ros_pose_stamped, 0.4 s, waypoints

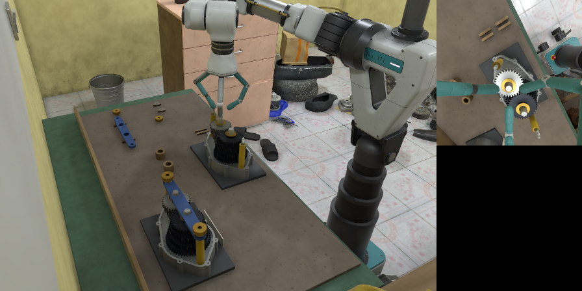R 413 -249 998, 0 0 -100, -44 90 0, 37, tips 0 -25 167, 22 12 167, -22 12 167. Base. Camera 912 560 1563, -42 -70 -57, -86 51 1
pose: {position: {x: 0.4131, y: -0.2487, z: 0.9983}, orientation: {x: 0.225, y: -0.974, z: 0.000, w: 0.000}}
gripper: {position: 0.0374}
thumb: {thumb_x: 0.0000, thumb_y: -0.0249, thumb_z: 0.1671}
index: {index_x: 0.0219, index_y: 0.0125, index_z: 0.1673}
middle: {middle_x: -0.0220, middle_y: 0.0125, middle_z: 0.1674}
base: {forward: 0.0000, left: 0.0000, turn_left: 0.000}

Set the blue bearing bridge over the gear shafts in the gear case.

pose: {position: {x: 0.4404, y: -0.2816, z: 0.9993}, orientation: {x: 0.275, y: -0.961, z: -0.001, w: 0.001}}
gripper: {position: 0.0465}
thumb: {thumb_x: 0.0000, thumb_y: -0.0299, thumb_z: 0.1671}
index: {index_x: 0.0259, index_y: 0.0145, index_z: 0.1673}
middle: {middle_x: -0.0260, middle_y: 0.0145, middle_z: 0.1674}
base: {forward: 0.0000, left: -0.0001, turn_left: 0.000}
